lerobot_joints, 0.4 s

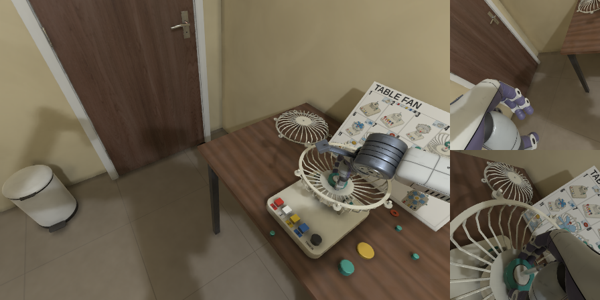R joints 78 52 -90 108 43 -72 77, 588 -238 135, 0 0 -100, 98 -22 0, 43, tips 16 17 124, 24 74 125, 7 75 125, -10 42 56, -22 42 51. L joints 90 119 -46 127 110 -87 15, 280 451 425, 0 -1 -100, -100 0 0, 26, tips 15 -26 124, 24 -67 126, 6 -67 125, -10 -40 66, -22 -39 59. Torso joints 682. Base. Head 10 44. Camera 131 15 637, 71 13 -69, 17 -98 0
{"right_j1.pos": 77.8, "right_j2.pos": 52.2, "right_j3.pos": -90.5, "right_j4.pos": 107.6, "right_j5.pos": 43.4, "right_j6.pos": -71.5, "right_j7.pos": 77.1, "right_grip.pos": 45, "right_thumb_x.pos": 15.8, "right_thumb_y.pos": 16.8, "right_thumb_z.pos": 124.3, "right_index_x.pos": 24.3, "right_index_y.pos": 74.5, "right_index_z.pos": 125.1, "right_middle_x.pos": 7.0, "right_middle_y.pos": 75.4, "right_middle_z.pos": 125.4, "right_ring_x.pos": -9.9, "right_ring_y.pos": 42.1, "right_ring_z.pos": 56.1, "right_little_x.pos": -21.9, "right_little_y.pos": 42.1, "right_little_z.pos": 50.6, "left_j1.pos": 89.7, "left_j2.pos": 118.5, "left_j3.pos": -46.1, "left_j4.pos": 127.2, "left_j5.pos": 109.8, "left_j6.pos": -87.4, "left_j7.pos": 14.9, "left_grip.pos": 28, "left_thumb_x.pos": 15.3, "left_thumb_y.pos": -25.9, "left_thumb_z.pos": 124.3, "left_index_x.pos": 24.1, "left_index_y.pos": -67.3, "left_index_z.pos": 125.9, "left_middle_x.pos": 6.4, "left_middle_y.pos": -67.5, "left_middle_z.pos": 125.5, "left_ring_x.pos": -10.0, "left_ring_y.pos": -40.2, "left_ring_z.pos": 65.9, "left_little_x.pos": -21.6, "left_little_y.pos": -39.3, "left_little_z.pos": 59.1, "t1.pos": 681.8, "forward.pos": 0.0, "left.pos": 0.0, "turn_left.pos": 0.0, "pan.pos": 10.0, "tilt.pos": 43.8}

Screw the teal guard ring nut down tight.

{"right_j1.pos": 76.9, "right_j2.pos": 44.2, "right_j3.pos": -89.0, "right_j4.pos": 103.7, "right_j5.pos": 42.5, "right_j6.pos": -92.4, "right_j7.pos": 102.6, "right_grip.pos": 29, "right_thumb_x.pos": 17.1, "right_thumb_y.pos": 46.0, "right_thumb_z.pos": 117.0, "right_index_x.pos": 21.9, "right_index_y.pos": 57.5, "right_index_z.pos": 121.2, "right_middle_x.pos": 6.1, "right_middle_y.pos": 57.4, "right_middle_z.pos": 120.0, "right_ring_x.pos": -10.0, "right_ring_y.pos": 41.9, "right_ring_z.pos": 56.4, "right_little_x.pos": -21.6, "right_little_y.pos": 42.1, "right_little_z.pos": 50.5, "left_j1.pos": 89.7, "left_j2.pos": 118.6, "left_j3.pos": -45.8, "left_j4.pos": 127.4, "left_j5.pos": 109.9, "left_j6.pos": -87.5, "left_j7.pos": 15.1, "left_grip.pos": 28, "left_thumb_x.pos": 15.3, "left_thumb_y.pos": -26.0, "left_thumb_z.pos": 124.3, "left_index_x.pos": 24.2, "left_index_y.pos": -67.2, "left_index_z.pos": 125.9, "left_middle_x.pos": 6.3, "left_middle_y.pos": -67.9, "left_middle_z.pos": 125.4, "left_ring_x.pos": -10.0, "left_ring_y.pos": -40.2, "left_ring_z.pos": 65.8, "left_little_x.pos": -21.4, "left_little_y.pos": -39.3, "left_little_z.pos": 59.2, "t1.pos": 681.6, "forward.pos": 0.0, "left.pos": 0.0, "turn_left.pos": 0.0, "pan.pos": 10.0, "tilt.pos": 43.8}
